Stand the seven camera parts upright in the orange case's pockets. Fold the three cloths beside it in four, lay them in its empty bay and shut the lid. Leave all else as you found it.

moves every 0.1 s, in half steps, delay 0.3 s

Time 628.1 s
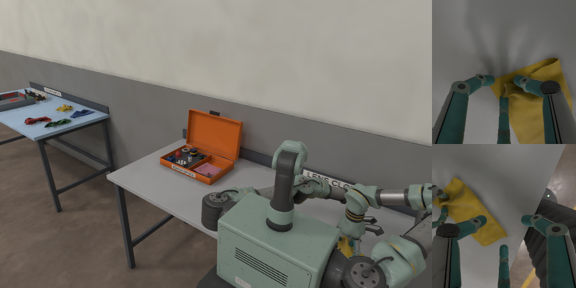C527 R623714448499600500419500442070t500457647i537521647m463521647e663624399 L651744493507599507534504406042t500530646i525486646m475486646e579666475

hold
L494488498
L493478497
L491462495
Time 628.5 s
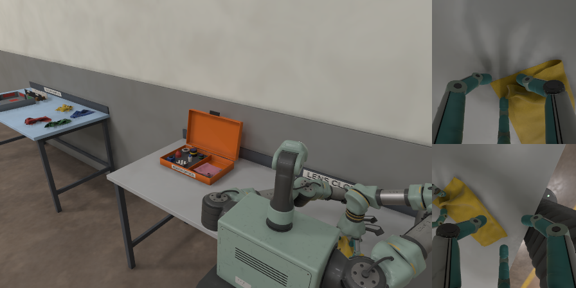C527 R623714448499600500419500442070t500457647i537521647m463521647e663624399 L651744494507599507534504406051t500534646i529483646m471483647e580667473

L488450496t500505500i504498500m496498500
L484446498500498500500t500509500i508495500m492495500
L477448500500492500500
L466452504497484500500m495497500
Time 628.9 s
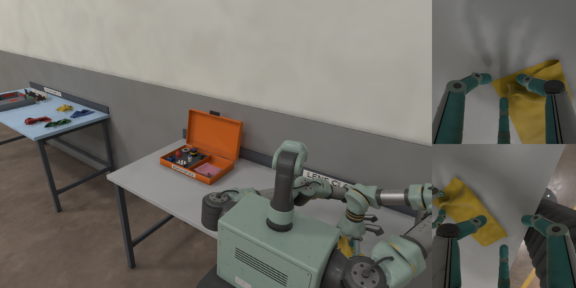C527 R623714448499600500419500442070t500457647i537521647m463521647e663624399 L651741494507599507534504406052t500534646i529483646m471483647e579663476

L454456509497474500500
L440458514494464501500
L432460518494458501500
L427460518493454502500
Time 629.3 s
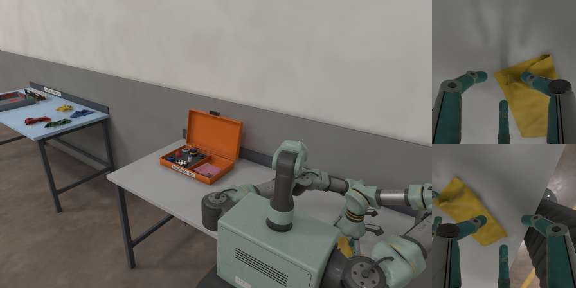C527 R623714448499600500419500442070t500457647i537521647m463521647e663624399 L648734494507599507539504408069t500542646i537479646m463479647e575655483

L425458520495454503500
L424458518495452503500
L425458520495452503500
L424458521493452502500
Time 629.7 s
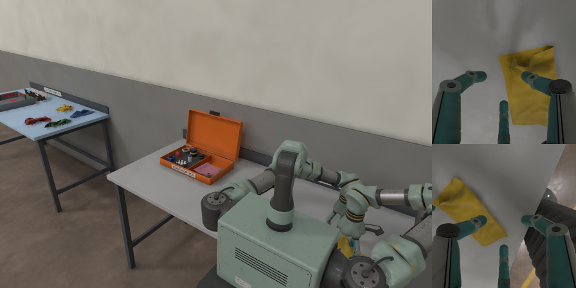C527 R623714448499600500419500442070t500457647i537521647m463521647e663624399 L640728497506600506555502417069t500542646i537479646m463478647e569648490

L424460521493454502500
L424460521493454502500
L427460518495454503500
L433464516495458503500
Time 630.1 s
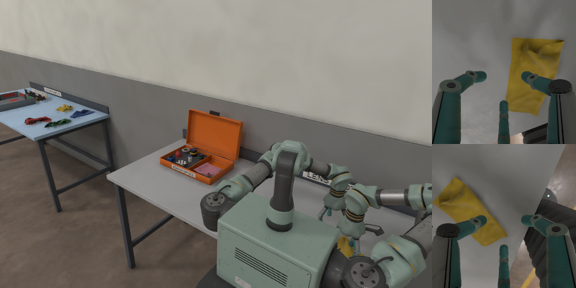C527 R623714448499600500419500442070t500457647i537521647m463521647e663624399 L628722500503600504577501436069t500542646i537479646m463478647e557639500

L443468513496464502500
L457476509496474502500
L471482508499482502500
L482490503499490502500
